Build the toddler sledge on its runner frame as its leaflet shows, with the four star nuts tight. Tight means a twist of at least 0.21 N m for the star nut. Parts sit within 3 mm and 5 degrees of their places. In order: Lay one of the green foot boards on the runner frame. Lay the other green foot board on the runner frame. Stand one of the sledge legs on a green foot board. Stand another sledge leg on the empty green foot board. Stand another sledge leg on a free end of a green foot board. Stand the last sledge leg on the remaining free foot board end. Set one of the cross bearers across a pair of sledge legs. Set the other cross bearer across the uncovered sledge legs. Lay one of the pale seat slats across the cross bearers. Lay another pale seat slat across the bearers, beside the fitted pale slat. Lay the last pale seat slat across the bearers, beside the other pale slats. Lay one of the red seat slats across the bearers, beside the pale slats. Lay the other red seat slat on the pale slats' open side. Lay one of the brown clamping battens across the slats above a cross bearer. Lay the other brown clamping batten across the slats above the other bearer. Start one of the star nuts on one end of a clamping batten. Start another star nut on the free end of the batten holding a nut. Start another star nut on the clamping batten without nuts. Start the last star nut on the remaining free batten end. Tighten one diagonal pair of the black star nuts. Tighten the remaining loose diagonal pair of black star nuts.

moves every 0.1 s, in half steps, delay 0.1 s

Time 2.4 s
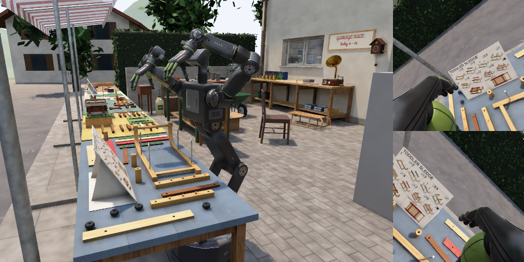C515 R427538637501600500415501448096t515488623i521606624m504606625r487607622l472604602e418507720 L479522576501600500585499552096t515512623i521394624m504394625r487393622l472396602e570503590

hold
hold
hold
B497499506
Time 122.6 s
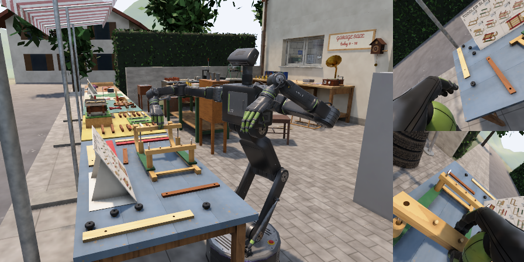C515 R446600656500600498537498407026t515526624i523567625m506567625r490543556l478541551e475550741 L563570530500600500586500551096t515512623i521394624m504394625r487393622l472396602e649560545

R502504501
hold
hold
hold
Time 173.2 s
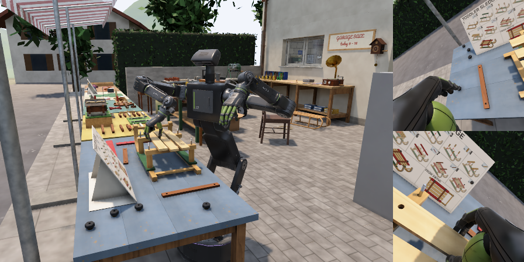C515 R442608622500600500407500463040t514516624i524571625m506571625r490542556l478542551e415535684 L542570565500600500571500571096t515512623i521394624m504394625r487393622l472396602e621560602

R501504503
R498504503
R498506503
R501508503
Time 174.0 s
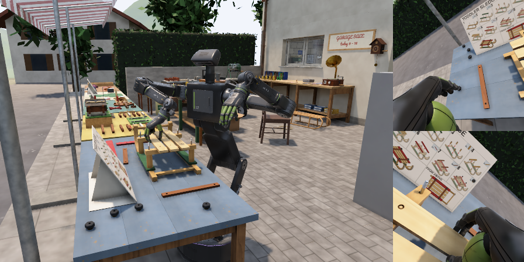C515 R442610622500600500407500463039t514516624i523570625m506570625r490543556l478542551e415537684 L542570565500600500571500571096t515512623i521394624m504394625r487393622l472396602e621560602

Rt503535490i498483495m500484494
Rt501512499i500494499m500495499
R499500502500500500500t500499500i500501500m500501500
Rt500497500i500503500m500503500
Rt500496499i500505500m500505500
Rt501496500i500509500m500509500r500499502l500498504
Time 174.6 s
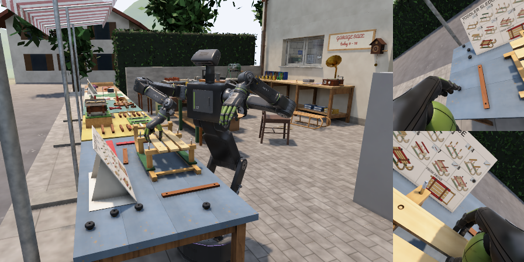C515 R442610621500600500407500463044t514513624i523572626m506572625r490543556l478542551e415537684 L542570565500600500571500571096t515512623i521394624m504394625r487393622l472396602e621560602

Rt501497500i500507500m500507500r500498506l500499503
R501500506t502498500i500504500m500504500r500499504l501498506
R502498504t502499500l500500503
R502484504t502499500r500500502l500500503
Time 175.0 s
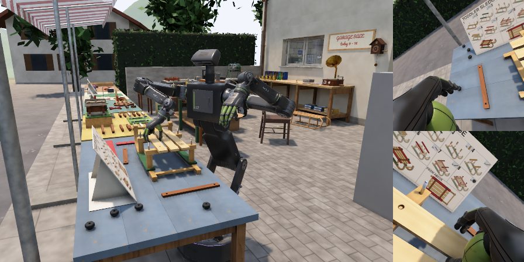C515 R442610621500600500407500462052t514513624i524580626m506580625r490541561l478540555e415537684 L541570565500600500571500571096t515512623i521394624m504394625r487393622l472396602e621560602

R499466504l500500502
R495440508r500500502
R486426515t500501500r500500502e495458530
R465438532r500500502l501500501e483464551
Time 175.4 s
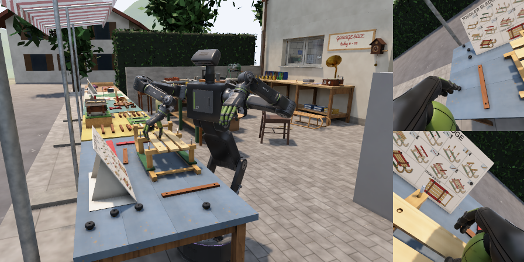C515 R442604622500600500407500462053t516512624i524580626m506580625r490541563l478540558e414534686 L542570565500600500571500571096t515512623i521394624m504394625r487393622l472396602e621560602

R442460548r500500502e470482571
R425482563t499501500e463498588
R416494569r500499501l500499501
R413498570r500499501
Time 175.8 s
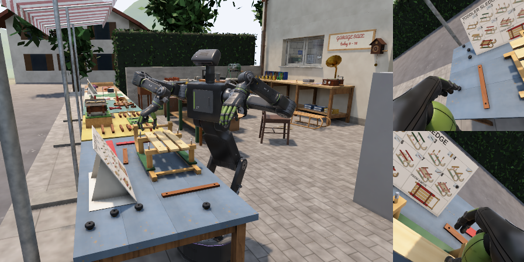C515 R430594631500600500407500462052t516513624i524580626m506580625r490541565l479540559e409529701 L542570565500600500571500571096t515512623i521394624m504394625r487393622l472396602e621560602

R414498568
R416498569e485518603
R416498569e493518601
R416498569
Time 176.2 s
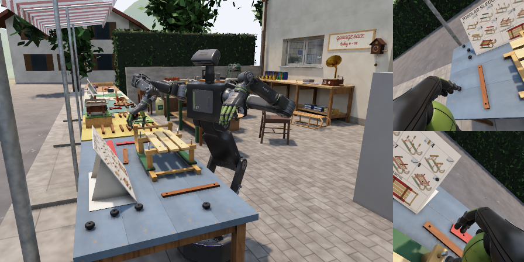C515 R412594645500600500407500462052t515513624i524580626m506580625r490540566l479539560e403533724 L541570565500600500571500571096t515512623i521394624m504394625r487393622l472396602e621561602

R413500570
R413500570
R413500570
R414500568
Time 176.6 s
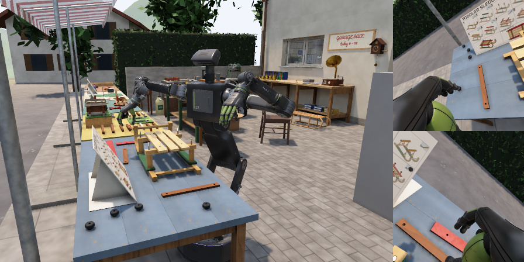C515 R393595660500600500407500462052t515513624i524580626m506580625r490540566l479539560e404540746 L541570566500600500571500571096t515512623i521394624m504394625r487393622l472396602e621561602

R417506568
R420518567501502503500
R421530565
R427546560
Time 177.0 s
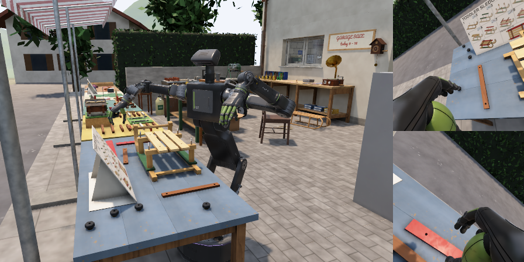C515 R375597674500600500407500463052t515513624i524580626m506580625r490540566l479539560e408547760 L541570566500600500571500571096t515512623i521394624m504394625r487393622l472396602e621560602

R434562553
R448580543
R462590532
R478594519e497506493
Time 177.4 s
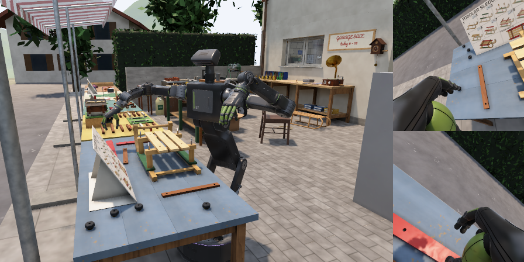C515 R360610685499600500407500463052t515514624i524580626m506580625r490540566l479539560e411552766 L541569566500600500571500571096t515512623i521394624m504394625r487393622l472396602e621560602

R489590510
R496568502
R502546501
R503520499
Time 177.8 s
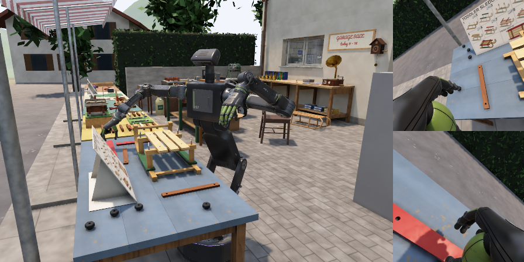C515 R357629688500600500407500463052t515514624i524580626m506580625r490540566l479539560e409553764 L541570566500600500571500571096t515512623i521394624m504394625r487393622l472396602e621561602

hold
hold
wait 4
R503496499
hold
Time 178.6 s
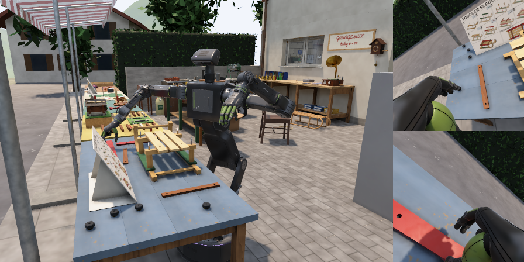C515 R357632688499600500407499463052t515514624i524580626m506580625r490540566l479539560e409554763 L541570566500600500571500571096t515512623i521394624m504394625r487393622l472396602e621561602

R503498499
hold
hold
R502510501t500498500i500502500m500502500
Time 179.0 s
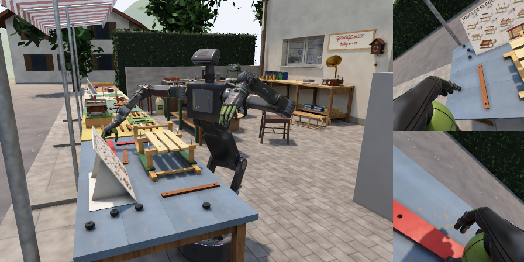C515 R357632688499600500407499463052t515514624i524580626m506580625r490540566l479539560e409554763 L541570566500600500571500571096t515512623i521394624m504394625r487393622l472396602e621561602

R501526503
R501544503i500501500
R501552503
R501544503
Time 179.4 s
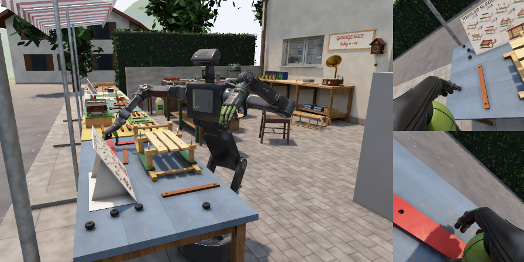C515 R357639688499600500407499463055t515512624i524582626m506582625r490540566l479539560e408555761 L541569566500600500571500571096t515512623i521394624m504394625r487393622l472396602e621561602

R501530503
R502514501
hold
hold
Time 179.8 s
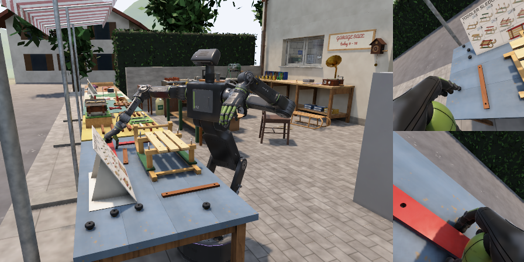C515 R357644688499600500407499463055t514512624i524582626m506582625r490540566l479539560e406556758 L541570566500600500571500571096t515512623i521394624m504394625r487393622l472396602e621561602

hold
Rt501506501i500495500m500495500
hold
Ri500495500m500495500
Rt501505500i500498500m500495500
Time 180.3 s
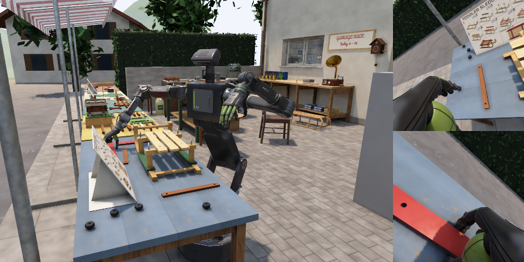C515 R358644688500600500407500463050t514513625i524578626m506578625r490540566l479539560e406556758 L542570566500600500571500571096t515512623i521394624m504394625r487393622l472396602e621561602

Ri500500499m500495500
Rt501505500i500501500m500498500
Rm500501500
Rt501506500
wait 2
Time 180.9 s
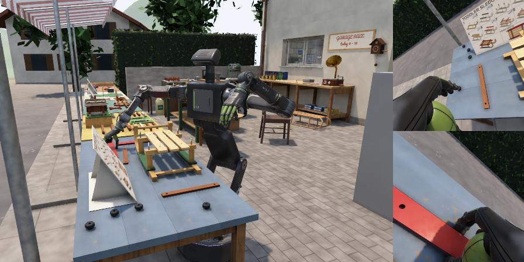C515 R358644688500600500407500463048t514514625i524578626m506576626r490540566l479539560e406556758 L542570566500600500571500571096t515512623i521394624m504394625r487393622l472396602e621561602

Rt501507500
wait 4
Rt501507499
Rt502510498i500495499m500496499l500500499
Rt503527494i499487498m500488497r500500498l501501498
Rt504541486i498480495m499481493r500500497l501500497
Rt505543484i498481495m499479492r500500497l501500497
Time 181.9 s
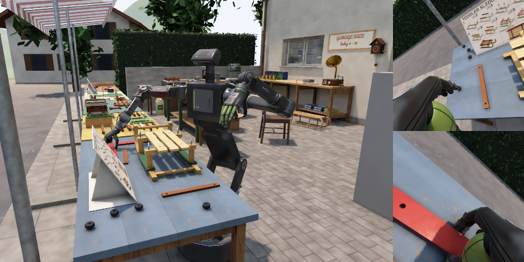C515 R358644688500600500407500463041t514518624i524574625m506574625r490540565l479539558e407556758 L542570566500600500571500571096t515512623i521394624m504394625r487393622l472396602e621561602

R499500502t505544483i498480495m499479492r500500497l501500497
R497488501r500500497
R497470501r500500497l500500498
R499438502i498479494m500478492r500500497l500500498
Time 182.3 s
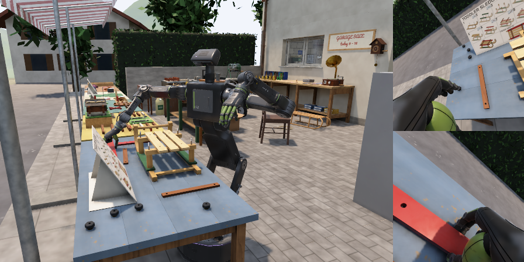C515 R357643688500600500407500463040t515519624i523574625m506574625r490540561l479539555e407556758 L541570566500600500571500571096t515512623i521394624m504394625r487393622l472396602e621561602

R504412501
R507396497r500501497l500501498
R508392491
R509392482
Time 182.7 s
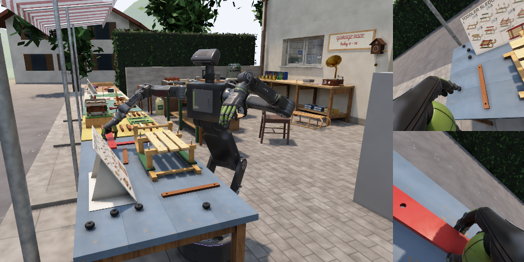C515 R358624687499600500407499463040t515520624i523574625m507574625r491540558l479540553e409554764 L541569566500600500571500571096t515512623i521394624m504394625r487393622l472396602e621561602

R513394473r499501499l500501499
R522402459
R529414445
R537436426r500502499l500501499
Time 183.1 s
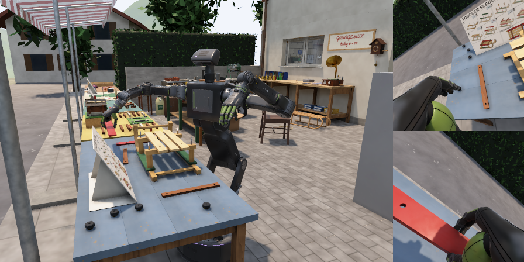C515 R361603680499600500407499463040t515519624i523574625m507574625r490541557l478541551e409551764 L541569566500600500571500571096t515512623i521394624m504394625r487393622l472396602e621561602

R543458413e474468430
R548478409e476470424
R554490411e479476422
R562498414e483480420
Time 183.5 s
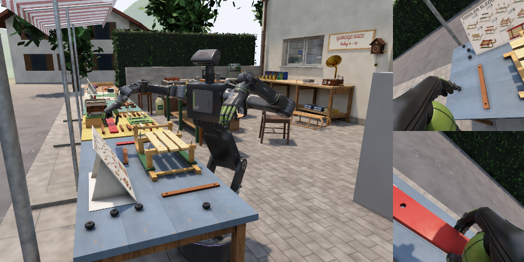C515 R370596662499600500407499463040t515519624i523574625m507574625r490543556l478542551e404545750 L541570565500600500571500571096t515512623i521394624m504394625r487393622l472396602e621560602

R568498418e488480416
R575496422e493480419
R579496427e498484420
R583496432e502484420
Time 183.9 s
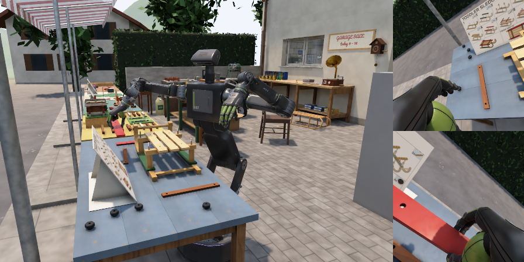C515 R385596644499600500407499463040t515519624i523574625m507574625r490543556l478542551e401541732 L541570565500600500571500571096t515512623i521394624m504394625r487393622l472396602e621560602

R587498437e506488418
R587498440e512488417
R589498444e517488416
R590496447e522488416
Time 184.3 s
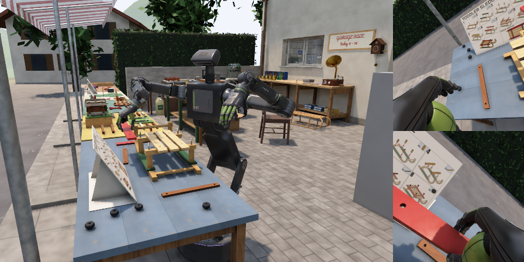C515 R404596630499600500407499463040t515519624i523574625m507574625r490543556l478542551e403538715 L541570565500600500571500571096t515512623i521394624m504394625r487393622l472396602e621560602

R591496449e526492417
R586498456e529494423
R576500464e529496433
R551502476e524496453
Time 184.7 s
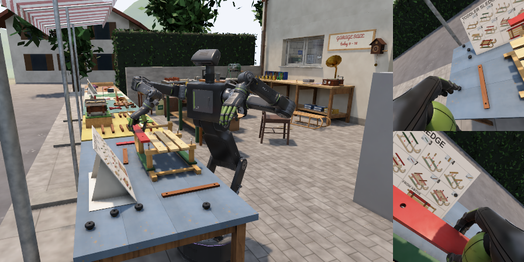C515 R423596619499600500407499463040t515519624i523574625m507574625r490543556l478542551e408536697 L542570565500600500571500571096t515512623i521394624m504394625r487393622l472396602e621561602

R529506488e513502473
R511502498
hold
hold
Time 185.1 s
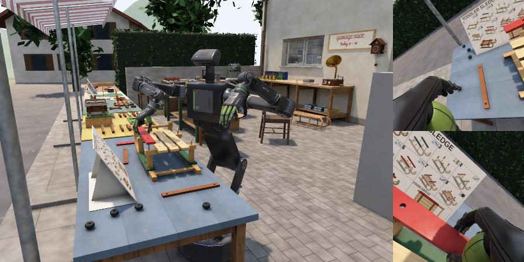C515 R428597616499600500407499463040t515519624i523574625m507574625r490543556l478542551e411536690 L542570565500600500571500571096t515512623i521394624m504394625r487393622l472396602e621560602

hold
Rt504542483
hold
R499498504
hold
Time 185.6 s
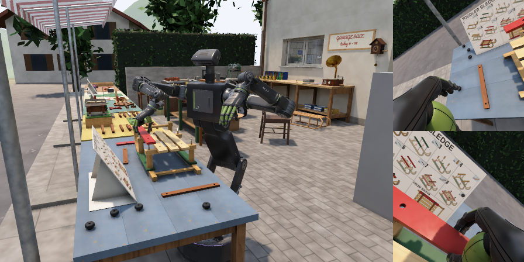C515 R429597616499600500407499463040t514520624i523574625m507574625r490543556l478542551e411536690 L542570565500600500571500571096t515512623i521394624m504394625r487393622l472396602e621561602

hold
hold
R499504504
R501512506501502498500
R501512506
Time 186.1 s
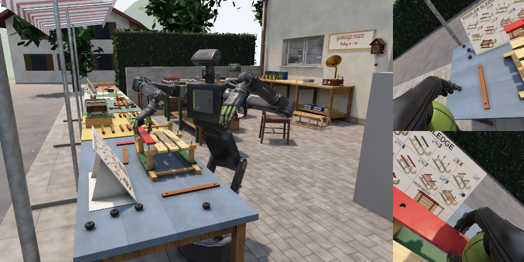C515 R428598616499600500407499463040t514520624i523574625m507574625r490543556l478542551e411536690 L542570565500600500571500571096t515512623i521394624m504394625r487393622l472396602e621561602

R499506504
R499504504
R501504503
R501504503
